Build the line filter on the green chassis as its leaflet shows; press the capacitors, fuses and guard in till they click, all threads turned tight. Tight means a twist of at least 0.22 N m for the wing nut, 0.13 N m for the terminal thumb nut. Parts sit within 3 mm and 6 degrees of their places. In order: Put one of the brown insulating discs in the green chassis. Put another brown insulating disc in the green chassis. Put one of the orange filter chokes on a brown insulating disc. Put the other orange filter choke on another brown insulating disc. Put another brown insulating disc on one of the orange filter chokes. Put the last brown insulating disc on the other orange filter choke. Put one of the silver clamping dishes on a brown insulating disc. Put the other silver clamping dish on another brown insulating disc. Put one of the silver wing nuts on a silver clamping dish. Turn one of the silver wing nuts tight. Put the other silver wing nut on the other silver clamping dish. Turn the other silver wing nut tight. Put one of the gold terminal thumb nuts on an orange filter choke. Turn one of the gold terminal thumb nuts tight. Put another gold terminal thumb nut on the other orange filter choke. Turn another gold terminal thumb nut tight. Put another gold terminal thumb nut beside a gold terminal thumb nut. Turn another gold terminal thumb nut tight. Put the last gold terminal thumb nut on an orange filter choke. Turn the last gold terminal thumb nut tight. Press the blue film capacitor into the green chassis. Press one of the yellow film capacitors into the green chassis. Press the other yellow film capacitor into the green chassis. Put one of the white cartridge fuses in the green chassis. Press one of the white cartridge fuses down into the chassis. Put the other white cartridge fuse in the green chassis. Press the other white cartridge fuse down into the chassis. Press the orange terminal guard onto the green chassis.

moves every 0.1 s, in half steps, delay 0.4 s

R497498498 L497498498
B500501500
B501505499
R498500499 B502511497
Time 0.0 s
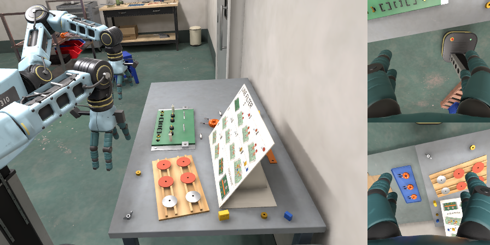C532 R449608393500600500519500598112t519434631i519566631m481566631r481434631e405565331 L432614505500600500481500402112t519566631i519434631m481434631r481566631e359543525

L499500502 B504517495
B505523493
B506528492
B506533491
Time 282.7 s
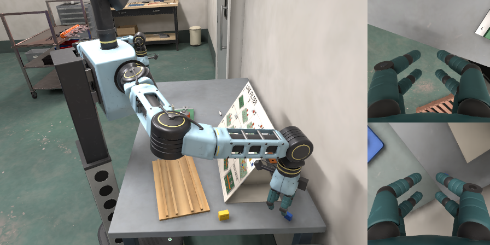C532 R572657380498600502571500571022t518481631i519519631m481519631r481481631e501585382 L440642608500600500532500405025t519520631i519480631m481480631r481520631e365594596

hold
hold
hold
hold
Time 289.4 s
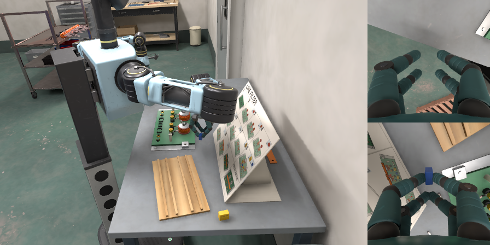C532 R511654483501600499404501528006t518489630i519512630m481506631r481496631e529582415 L440642609500600500532500405025t519520631i519480631m481480631r481520631e365593596

R373500622503484502500
R373500622503486502500
R377508618503486502500
R398538595
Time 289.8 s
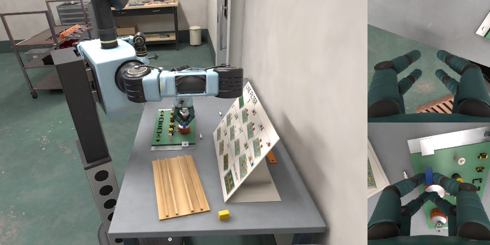C532 R492654506501600499401501512006t518489630i519512630m481506631r481496631e533583449 L440642609500600500532500405025t519520631i519480631m481480631r481520631e365594596

R425568569503492502500
R458576536
R480562514
R495536501
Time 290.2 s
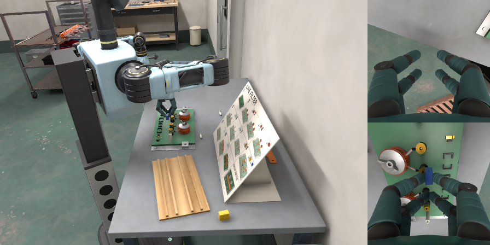C532 R472655527501600499400501504006t518489630i519512630m481506631r481496631e523587477 L440642609500600500532500405025t519520631i519480631m481480631r481520631e365594596

R497516498
hold
hold
hold
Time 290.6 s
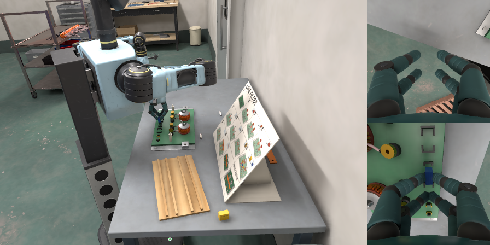C532 R465666534501600499400501501006t518489630i519512630m481506631r481496631e518593483 L440642609500600500532500405025t519520631i519480631m481480631r481520631e365594596

hold
hold
R500500496
hold
hold
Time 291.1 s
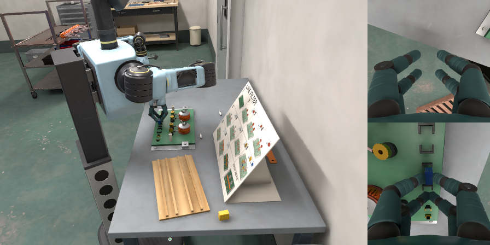C532 R465668534500600500400500501006t518489630i519512630m481506631r481496631e518594483 L440642609500600500532500405025t519520631i519480631m481480631r481520631e365594596

hold
R500502496
R503504495500502500500
R502506497
hold
R499504497
R499504497
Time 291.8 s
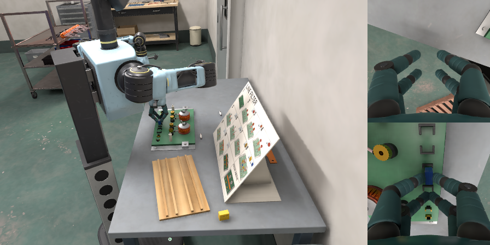C532 R465668533500600500400500501006t518489630i519512630m481506631r481496631e519594482 L440642609500600500532500405025t519520631i519480631m481480631r481520631e365594596

R499504497
R499504497
hold
hold
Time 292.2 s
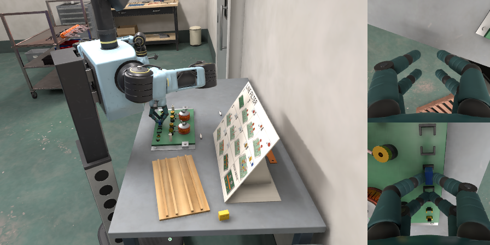C532 R465669533500600500400500502006t518489630i519512630m481506631r481496631e519594482 L440642609500600500532500405025t519520631i519480631m481480631r481520631e365594596

R500506496
R500510496
R500514496
R499518497
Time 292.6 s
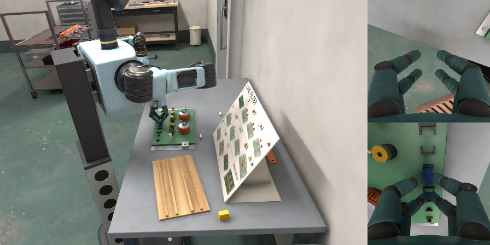C532 R465669533500600500400500502006t518489630i519511630m481506631r481496631e519594482 L440642609500600500532500405025t519520631i519480631m481480631r481520631e365594596

R498520496
R498520496i500483493
hold
hold
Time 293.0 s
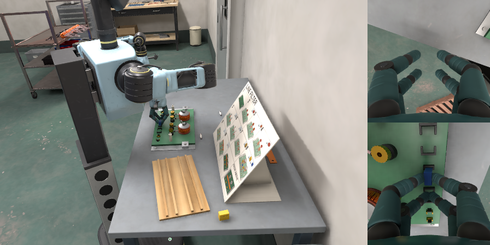C532 R465670534500600500400500502006t518487630i519509628m481506631r481496631e518595482 L440642609500600500532500405025t519520631i519480631m481480631r481520631e365594596

hold
R498516496
R498520496
hold
